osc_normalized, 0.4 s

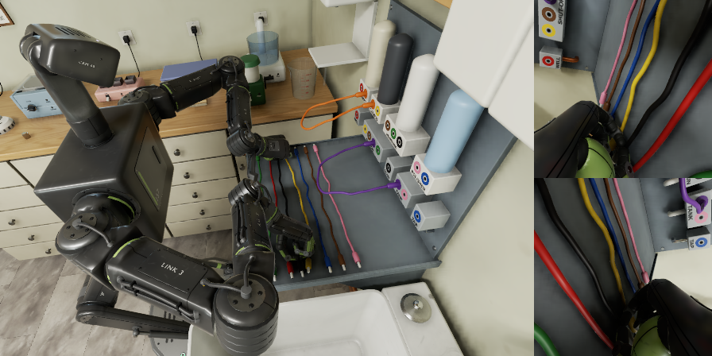R 425 -196 2, 1 -57 -82, 100 5 -2, 0, tips 17 38 106, 19 53 108, 7 44 69, -10 40 61, -21 40 55. L 429 197 3, 3 57 -82, -100 3 -1, 0, tips 17 -38 106, 19 -53 108, 7 -45 63, -10 -42 56, -22 -42 51. Base. Camera 363 -544 676, 2 70 -72, 99 -12 -9

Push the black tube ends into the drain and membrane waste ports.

[0.000, 0.000, 0.000, 0.000, 0.000, 0.000, 1.00, 0.000, 0.000, 0.000, 0.000, 0.000, 0.000, 0.001, 0.001, -0.027, 0.001, 0.006, -0.013, -0.004, 0.005, -0.014, 0.002, -0.001, -0.002, 0.000, 0.000, 0.000, 1.00, 0.000, 0.000, 0.000, 0.000, 0.000, 0.000, 0.000, 0.000, 0.000, -0.006, -0.007, -0.006, 0.000, 0.000, 0.000, 0.000, 0.000, 0.000]
